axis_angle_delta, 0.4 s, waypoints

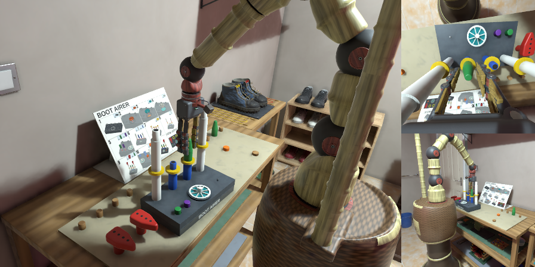R 492 60 205, -1 2 -100, 3 100 2, 46. Camera -84 816 741, 51 -73 -45, -80 -60 6

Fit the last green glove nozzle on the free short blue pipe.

position: 1.8 -1.1 12.3
